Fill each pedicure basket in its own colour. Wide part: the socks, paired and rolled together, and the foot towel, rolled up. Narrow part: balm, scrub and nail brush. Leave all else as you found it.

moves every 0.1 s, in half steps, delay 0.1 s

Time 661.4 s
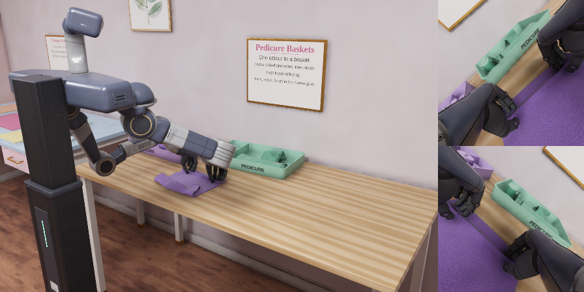C519 R490682671501600507555494583008t514533625i521555626m504558626r487558622l472559609e498616572 L461683699507600502420506441014t514471624i521442626m504441625r487444622l472439609e374648640

Rt501508499i500493498m500494499r500494500l500495500 Lt501495500i500506500m500505500r500506500l500504500
Rt501502499i500493498m500494499r500494500l501495500 Lt501494500i500506499m500505500r500506500l500505500
Rm500494499r500494500l501495500 Lt500494500i500507499m500505500r500505500l500505500
Ri499498499m501494499l501495500 Lt500493500m500506500l500505500
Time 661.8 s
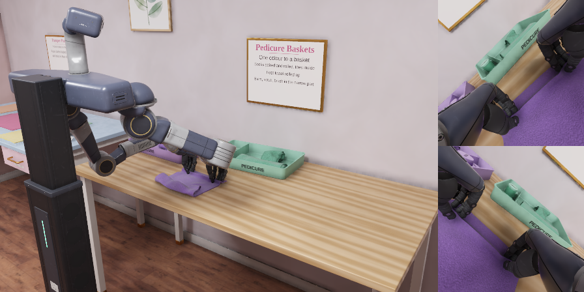C519 R490682671501600507555494583002t515535625i522552626m503553626r487550622l472553609e498616572 L461683699507600502420507441005t515467625i521448626m504447626r487451622l472445609e374648640

Rt500504499m501498499 Lt500498500m500506500l500505500
Rt501513496i499495498m501498498l500498500 Lt501488497i499506498m500503498l501504500
R499510496t502522493i499490496m500496497 Lt502479493i498511496m501505497
Rt503527490i498486495m500494497 Lt503472489i498515494m501507496
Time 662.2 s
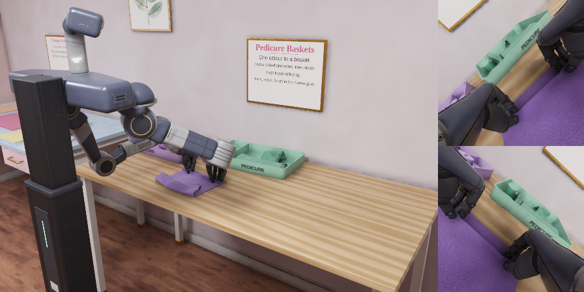C519 R490683671501600507555494583002t515535625i522551626m504552625r487547622l473549609e498616572 L461682699507600502420507441001t515465625i522450626m504450626r487453622l472450609e374648640

hold
R499510498i498486494
Rm501493497 Lt503473489m500508496
Rt504526490i500485494
